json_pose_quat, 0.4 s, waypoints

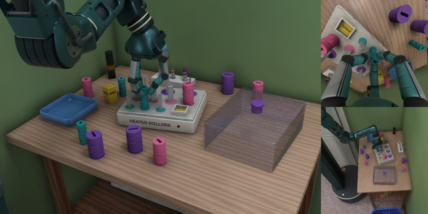R 454 6 900, -7 10 -99, -40 91 12, 17, tips 0 -16 152, 14 8 152, -16 9 152. Camera -260 -420 1309, 77 41 -49, 44 -89 -5
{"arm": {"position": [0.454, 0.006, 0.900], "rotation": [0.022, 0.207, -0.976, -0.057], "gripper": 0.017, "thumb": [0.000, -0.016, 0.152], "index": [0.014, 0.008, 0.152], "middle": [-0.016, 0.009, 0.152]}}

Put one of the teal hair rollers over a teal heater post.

{"arm": {"position": [0.455, 0.006, 0.896], "gripper": 0.002, "thumb": [0.000, -0.014, 0.151], "index": [0.011, 0.007, 0.151], "middle": [-0.013, 0.007, 0.151]}}
